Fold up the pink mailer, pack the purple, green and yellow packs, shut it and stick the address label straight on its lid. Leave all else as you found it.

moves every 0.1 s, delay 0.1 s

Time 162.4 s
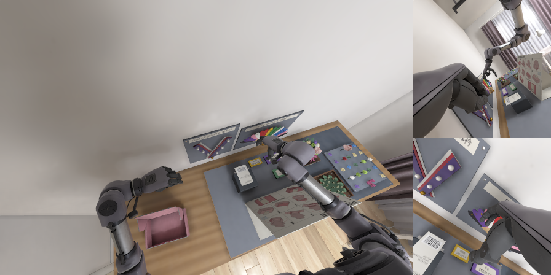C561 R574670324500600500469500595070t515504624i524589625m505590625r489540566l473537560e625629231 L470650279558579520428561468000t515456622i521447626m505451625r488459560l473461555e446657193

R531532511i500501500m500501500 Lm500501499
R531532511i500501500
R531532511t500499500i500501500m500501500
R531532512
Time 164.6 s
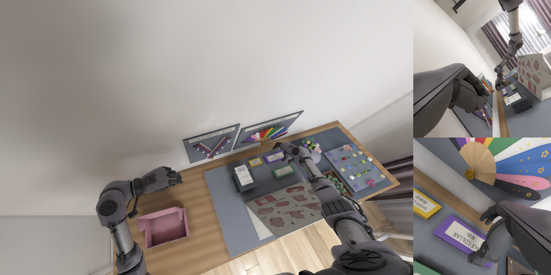C561 R622721342500600500468500595077t515501624i525593625m505593625r489540566l473537560e613636250 L470650279558579520428561468000t515456622i521447626m505451625r488459560l473461555e446657193

R494524496t500503500m500498500
R494526497m500499500
R498519499t500508501i500497500m500497500r500500499l500500499
R501509500t500501500m500498500r500500501l500501500
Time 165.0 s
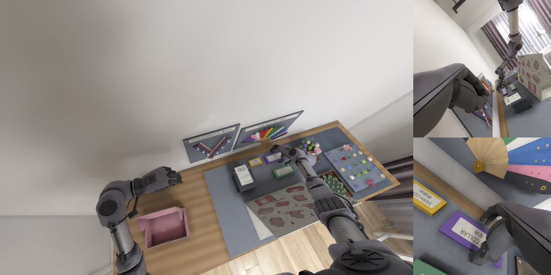C561 R620729340499600500468500595074t515503624i525592625m505592625r489540566l473537560e608638253 L470650279558579520428561468000t515456622i521447626m505451625r488459560l473461555e446657193

R500504500l500501500
Rr500500501l500500501
Rt500502500i500498500m500498500
Rt500506500i500495500m500495500
Li500503499
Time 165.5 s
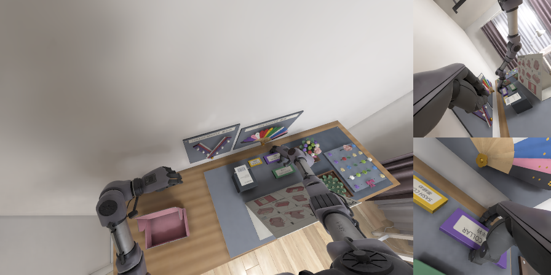C561 R620731341500600500468499595070t515505624i524589625m505590625r489540566l473538560e606638255 L470650279558579520428561468000t515456622i521447626m505451625r488459560l473461555e446657193

Rt500506500i500495500
Rt500505500i500495500m500495500
Rt500505500i500495500
Rt500505500i500495500m500495500
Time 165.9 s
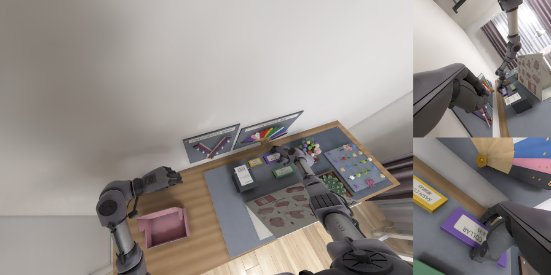C561 R620731341500600500468500595061t515509624i524584625m505587625r489540566l473538560e606638255 L470650279558579520428561468000t515457622i521447626m505451625r488459560l473461555e446657193

Rt500500501i500499500m500495500
hold
Rm500495500
Rt500504500i500498500m500499500r500500499l500500499
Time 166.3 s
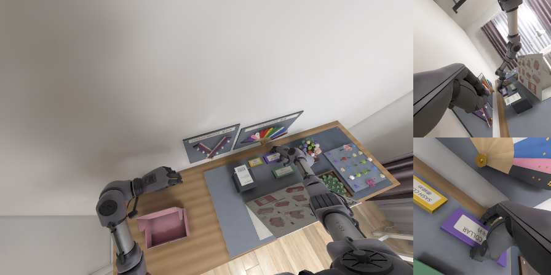C561 R620731341500600500468500595058t515510625i524583625m505582625r489540566l473538560e606638255 L470650279558579520428561468000t515457622i521447626m505451625r488459560l473461555e446657193

Rt500509499i500496500m500498500r500500498l500500498
Rt500513499i500494500m500496500r500500497l500500497
Rr500500497
R500500498i500493499m500494499r500500497l500500498
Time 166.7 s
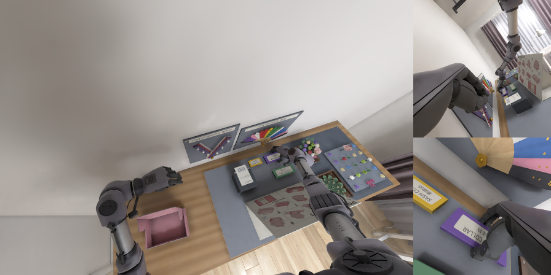C561 R620731341500600500468500595056t515511625i524582626m505582625r489540564l473538558e606638255 L470650279558579520428561468000t515457622i521447626m505451625r488459560l473461555e446657193

R500494498t501512499r500500497l500500498
R501484498
R501468496m500494499r500500497l500500498
R498457490
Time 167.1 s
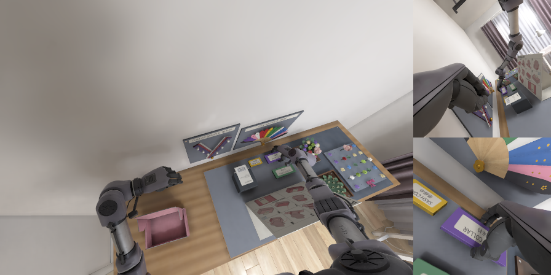C561 R620726340500600500468500595055t515512625i524581625m505582625r489540561l473538556e609638252 L470650279558579520428561468000t515457622i521447626m505451625r488459560l473461555e446657193

R490458478500500500500r500501497l500501498
R481467469
R475475462r500501498l500501498
R473479460
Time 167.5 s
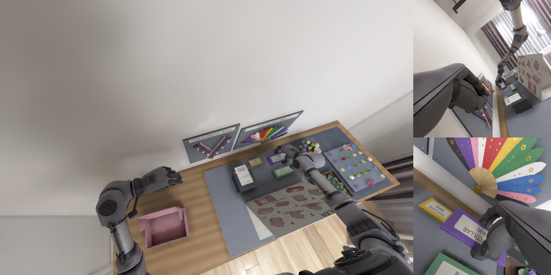C561 R615710330501600500468500595055t515512625i524581625m505582625r488541557l473539553e625630235 L470650279558579520428561468000t515457622i521447626m505451625r488459560l473461555e446657193

R472482459
R473484462r500501499l500501499
R483490476
R494496492
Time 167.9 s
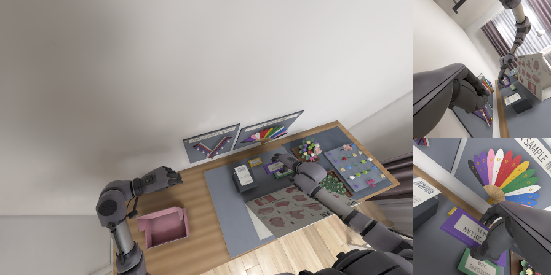C561 R604702313501600500468500595055t515512625i524581625m505582625r488542556l472539552e634619221 L470650279558579520428561468000t515457622i521447626m505451625r488459560l473461555e446657193

hold
R501500500
hold
hold
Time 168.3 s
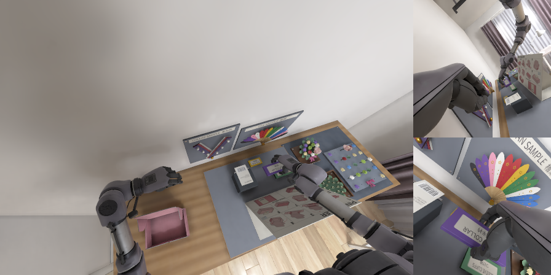C561 R603702312500600500468500595055t515512625i524581625m505582625r488542556l472540552e635617220 L470650279558579520428561468000t515457622i521447626m505451625r488459560l473461555e446657193

B499504500
B497512500
B495520500
B493528500
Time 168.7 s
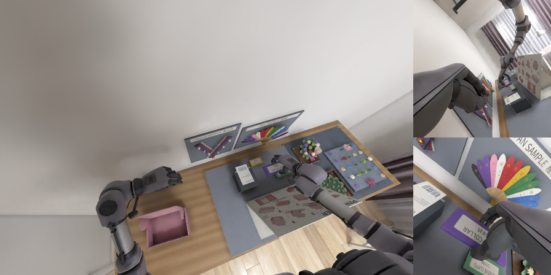C561 R604702312500600500468500595055t515512625i524581625m505582625r488542556l472540552e635617220 L470650279558579520428562468000t515457622i521447626m505451625r488459560l473461555e446657193

B492536500
B490543500
B489549501
B487554501
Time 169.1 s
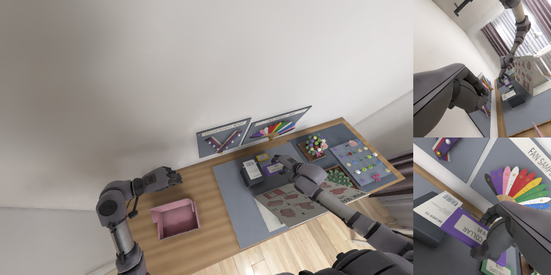C561 R603702312500600500468500595055t515512625i524581625m505582625r488542556l472540552e638617222 L470650279558579520428561468000t515457622i521447626m505451625r488459560l473461555e448657195

B486559500
B485562500
B485566500
B484568501
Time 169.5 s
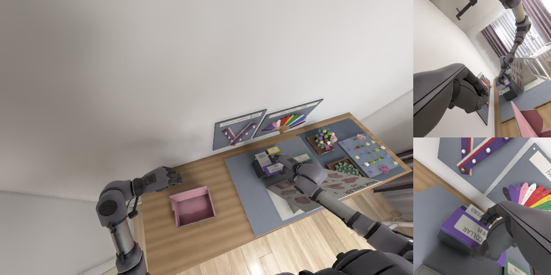C561 R604702312500600500468500595055t515512625i524581625m505582625r488542556l472540552e639617222 L470650279558579520428561468000t515457622i521447626m505451625r488459560l473461555e449657195

B484568501
B484568500
B485566500
B485566501
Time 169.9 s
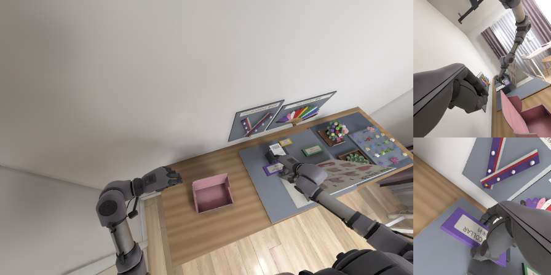C561 R603702312500600500468500595055t515512625i524581625m505582625r488542556l472540552e639617222 L470650279558579520428561468000t515457622i521447626m505451625r488459560l473461555e449657195

B485563501
B487557500
B488554500
B489548500
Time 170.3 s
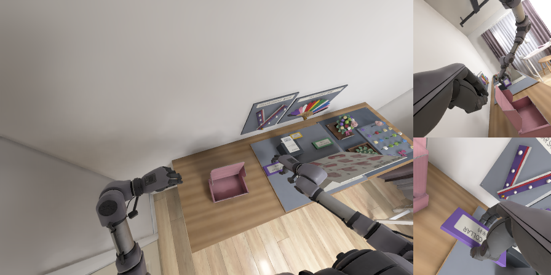C561 R603702312500600500468500595055t515512625i524581625m505582625r488542556l472540552e638617222 L470650279558579520428561468000t515457622i521447626m505451625r488459560l473461555e448657195

B490542500
B492534500
B494527500
B495519500
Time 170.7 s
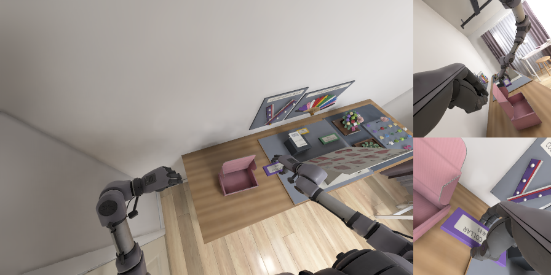C561 R603702312500600500468500595055t515512625i524581625m505582625r488542556l472540552e635617220 L470650279558579520428561468000t515457622i521447626m505451625r488459560l473461555e446657193

B497511500
hold
hold
hold
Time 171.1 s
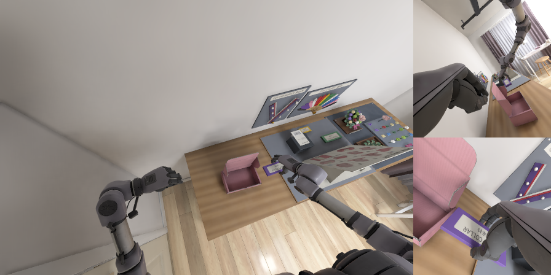C561 R603702312500600500468500595055t515512625i524581625m505582625r488542556l472540552e635617220 L470650279558579520428561468000t515457622i521447626m505451625r488459560l473461555e446657193

Rt502512499r500501500l500501499
hold
hold
R494506483500503500500
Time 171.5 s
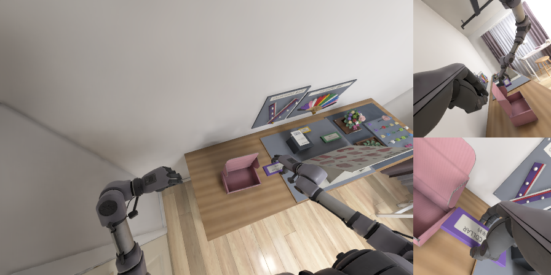C561 R603702312500600500468500595055t515512625i524581625m505581625r488543556l472540551e635617220 L470650279558579520428561468000t515457622i521447626m505451625r488459560l473461555e446657193

R487513468500506500500
R478518463500506500500
R472516472500504500500
R465514478
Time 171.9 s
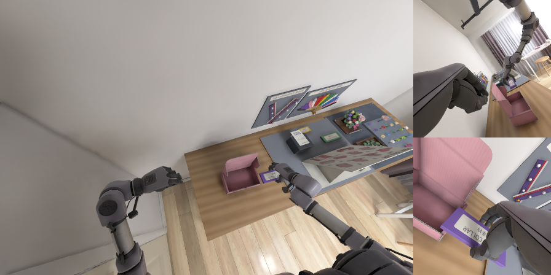C561 R597707300500600500475500597055t516512625i524581625m505581625r488543556l472541551e631622210 L470650279558579520428561468000t515457622i521447626m505451625r488459560l473461555e446657193

R461513482
R459510489
R456507493
R456505499
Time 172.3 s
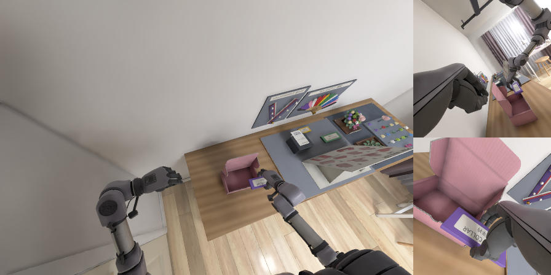C561 R580712293500600500476500597055t516512625i524581625m505581625r488543556l472541551e612637197 L470650279558579520428561468000t515457622i521447626m505451625r488459560l473461555e446657193

R457504505
R459504513
R462506517
R468515517
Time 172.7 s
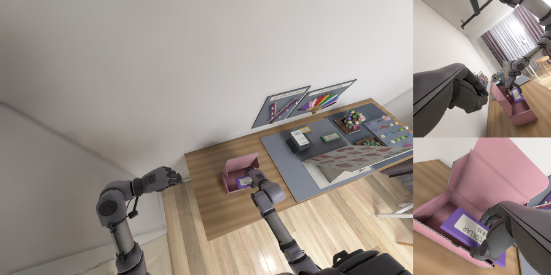C561 R561714297500600500476500597055t516512625i524581625m505581625r488543556l472541551e587649195 L470650279558579520428561468000t515457622i521447626m505451625r488459560l473461555e446657193

R477526513t500512499i500494500
R488536508
R495540503
R501530499
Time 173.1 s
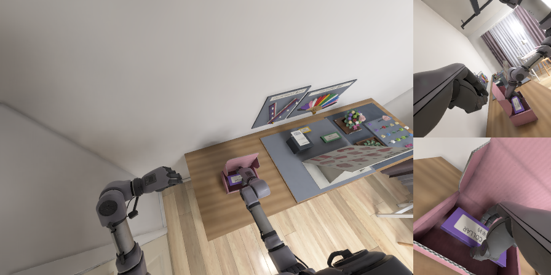C561 R553727301500600499475501597055t515512625i524581625m505581625r488543556l472541551e573654201 L470650279558579520428561468000t515457622i521447626m505451625r488459560l473461555e446657193

R501516499t500509499i500495500m500496499
R501507500t500503500i500498500m500499500
Rt500499500i500501500m500501500
R500500500
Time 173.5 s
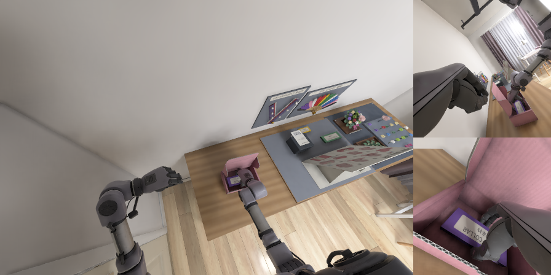C561 R553734301500600500476500597056t515511625i524582625m505582625r488543556l472541551e571655204 L470650279558579520428561468000t515457622i521447626m505451625r488459560l473461555e446657193

Ri500501500m500501500
Rt500499500i500501500m500501500
Rt500497500i500503500m500503500
Rt500496500i500504500m500504500
Rm500503500r500499502l500499501
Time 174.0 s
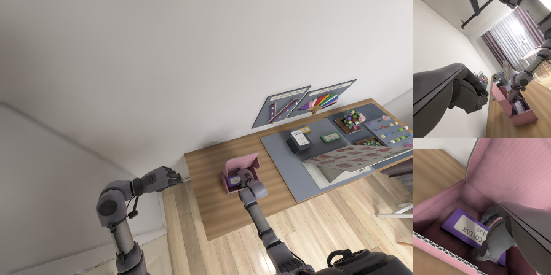C561 R553734301500600500476500597060t515509625i524584625m505584625r488543556l472541551e571655204 L470650279558579520428561468000t515457622i521447626m505451625r488459560l473461555e446657193

Rt500499500r500499505l500499504
R500496500r500498506
R500479500l500499504
R503461498r500499503l500498503
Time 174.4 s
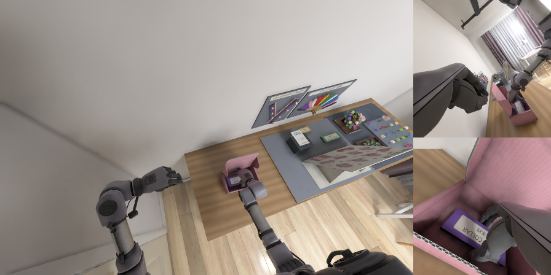C561 R553733301500600500476500597066t515506625i524587625m505587625r488542559l472540553e571655204 L470650279558579520428561468000t515457622i521447626m505451625r488459560l473461555e446657193

R512458489r500499502l500498503
R521466481500499500500r500499503l500499503
R533478479
R543487483r500500502l500500502
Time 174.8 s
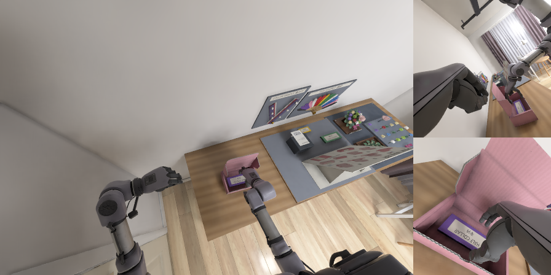C561 R558717297500600500475500597066t515506625i524587625m505587625r489540564l473538558e579652196 L470650279558579520428561468000t515457622i521447626m505451625r488459560l473461555e446657193

R549492492
R549493502t500499500i500501500m500501500
R547492511
R545490516500499500500t500498500i500502500m500503500
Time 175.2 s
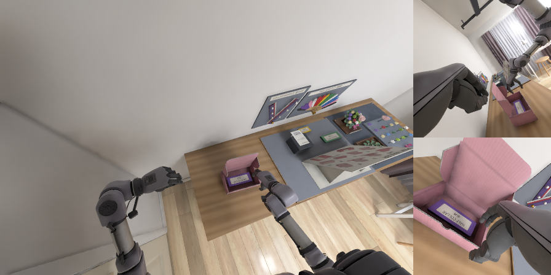C561 R577712293500600500475500597066t515506625i524587625m505587625r489540566l473538559e606640195 L470650279558579520428561468000t515457622i521447626m505451625r488459560l473461555e446657193

R541486524500497500500t500498500i500502500
R537483530500496500500t500498500i500502500
R533481535500496499500t500497500i500503500m500503500
R529483533500496499500
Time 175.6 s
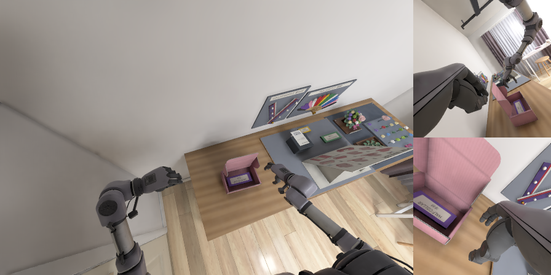C561 R594708301499600500472500596070t515504625i524589626m505590625r489540566l473538559e628625210 L470650279558579520428561468000t515457622i521447626m505451625r488459560l473461555e446657193

R517489520i500502500
R506496507
hold
hold
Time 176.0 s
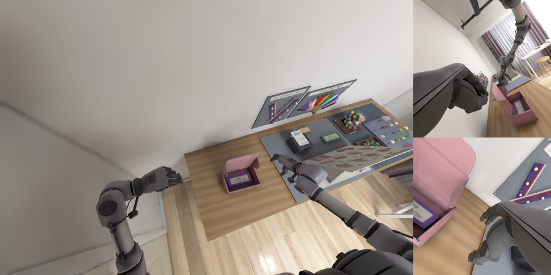C561 R603702312500600500468500595075t515502625i525592626m505592625r489540566l473538559e635617221 L470650279558579520428561468000t515457622i521447626m505451625r488459560l473461555e446657193

hold
hold
B501498500
B502492500
B504483500
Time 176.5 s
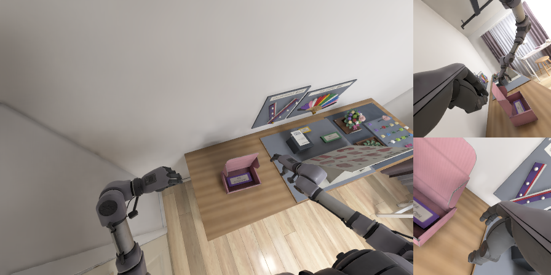C561 R603702312500600500468500595075t515502625i525592626m505592625r489540566l473538559e635617220 L470650279558579520428561468000t515457622i521447626m505451625r488459560l473461555e446657193

B505474500
B507466500
B509458500
B512450500
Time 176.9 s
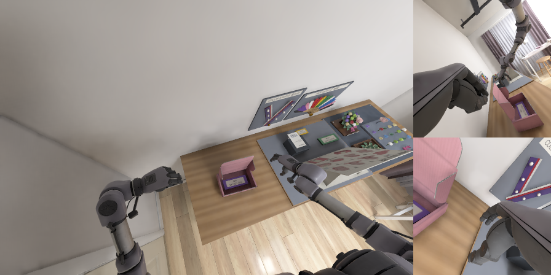C561 R603702312500600500468500595075t515502625i525592626m505592625r489540566l473538559e635617220 L470650279558579520428561468000t515457622i521447626m505451625r488459560l473461555e446657193

B513446500
B513441500
B514437500
B515433500
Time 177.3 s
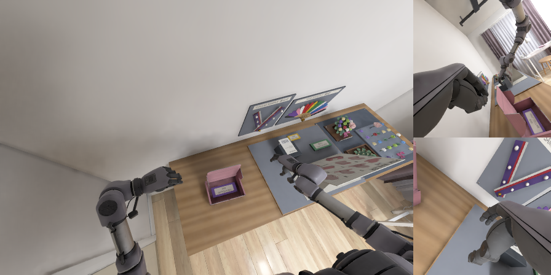C561 R603702312500600500468500595075t515502625i525592626m505592625r489540566l473538559e635617220 L470650279558579520428561468000t515457622i521447626m505451625r488459560l473461555e446657193

B515432500
B515432500
B515432500
B515435500
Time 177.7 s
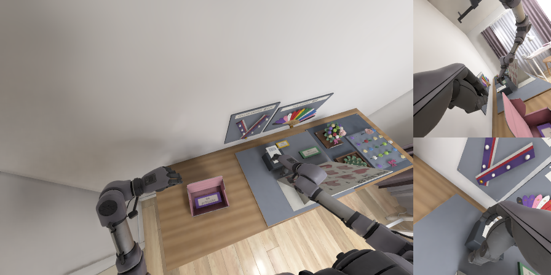C561 R603702312500600500468500595075t515502625i525592626m505592625r489540566l473538559e635617220 L470650279558579520428561468000t515457622i521447626m505451625r488459560l473461555e446657193

B514438500
B513442500
B511449500
B510456500
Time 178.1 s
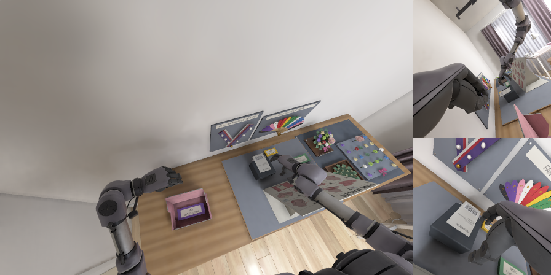C561 R604702312500600500468500595075t515502625i525592626m505592625r489540566l473538559e635617220 L470650279558579520428562468000t515457622i521447626m505451625r488459560l473461555e446657193

B509461500
B507469500
B505478500
B503486500
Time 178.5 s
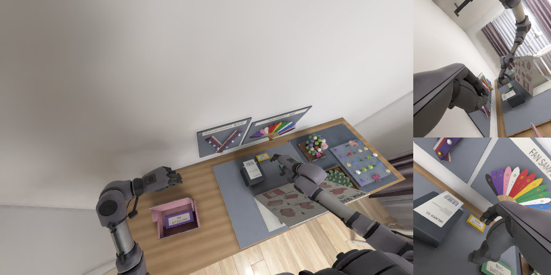C561 R604702312500600500468500595075t515502625i525592626m505592625r489540566l473538559e635617220 L470650279558579520428562468000t515457622i521447626m505451625r488459560l473461555e446657193

hold
hold
hold
hold
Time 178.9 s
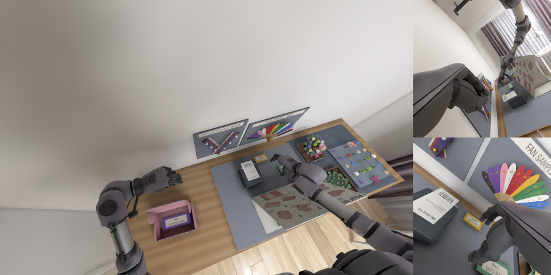C561 R603702312500600500468500595075t515502625i525592626m505592625r489540566l473538559e635617220 L470650279558579520428561468000t515457622i521447626m505451625r488459560l473461555e446657193

hold
hold
R516505505
R532511509
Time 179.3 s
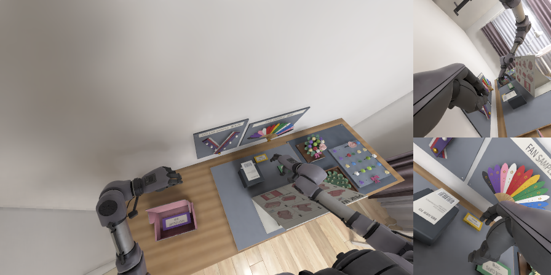C561 R603702312500600500468500595075t515502625i525592626m505592625r489540566l473538559e635617220 L470650279558579520428561468000t515457622i521447626m505451625r488459560l473461555e446657193

R539512511
R538513511
R538513511500501500500
R538514511
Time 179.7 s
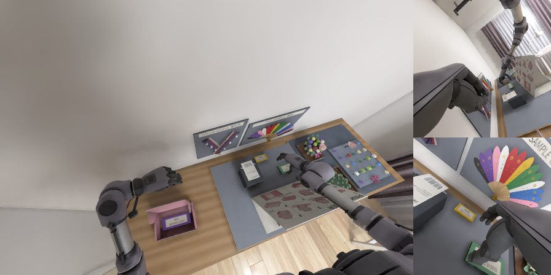C561 R618707317500600500468500595075t515502625i525592626m505592625r489540566l473538559e636615226 L470650279558579520428561468000t515457622i521447626m505451625r488459560l473461555e446657193

R537516510
R536518510
R533523509
R526526507
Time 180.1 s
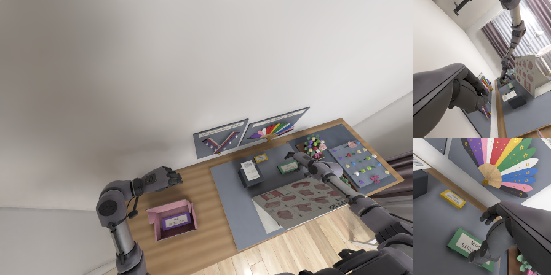C561 R635714321500600500469500595075t515502625i525592626m505592625r489540566l473538559e633619233 L470650279558579520428561468000t515457622i521447626m505451625r488459560l473461555e446657193

R514518504
hold
hold
hold
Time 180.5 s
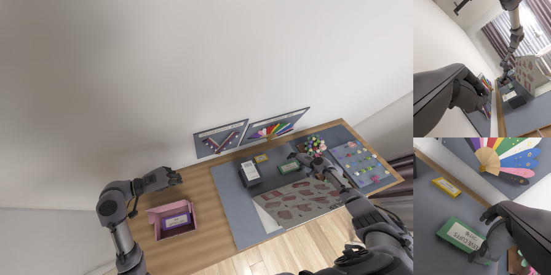C561 R641721323499600500469500595075t515502625i525592626m505592625r489540566l473538559e627625240 L470650279558579520428561468000t515457622i521447626m505451625r488459560l473461555e446657193

R497513498i500499500m500499500
R494524496t500502500m500498500
R494525497t501506500i500497500m500496500r500500498l500500498
R499519499t500501500i500498500m500497500r500500501l500500501
